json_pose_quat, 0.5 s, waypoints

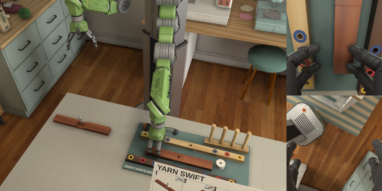R 335 -189 1065, 5 4 -100, 84 -54 2, 126, tips 18 -74 147, 18 74 147, -18 74 147, -18 -74 147. L 411 479 892, 2 2 -100, 86 51 3, 49, tips 18 32 147, 18 -32 147, -18 -32 147, -18 31 147. Base. Camera 968 1012 1991, -47 -52 -71, -74 68 -1
{"right": {"position": [0.335, -0.189, 1.065], "rotation": [0.005, -0.877, -0.480, -0.029], "gripper": 0.126, "thumb": [0.018, -0.074, 0.147], "index": [0.018, 0.074, 0.147], "middle": [-0.018, 0.074, 0.147], "ring": [-0.018, -0.074, 0.147]}, "left": {"position": [0.411, 0.479, 0.892], "rotation": [0.006, 0.497, 0.868, 0.013], "gripper": 0.049, "thumb": [0.018, 0.032, 0.147], "index": [0.018, -0.032, 0.147], "middle": [-0.018, -0.032, 0.147], "ring": [-0.018, 0.031, 0.147]}, "base": [0.000, 0.000, 0.000]}

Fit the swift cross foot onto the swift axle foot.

{"right": {"position": [0.336, -0.188, 1.065], "rotation": [0.005, -0.877, -0.480, -0.028]}, "left": {"position": [0.401, 0.525, 0.923], "rotation": [-0.001, 0.497, 0.868, 0.001], "thumb": [0.018, 0.033, 0.147], "index": [0.018, -0.033, 0.147], "middle": [-0.018, -0.033, 0.147], "ring": [-0.018, 0.034, 0.147]}}
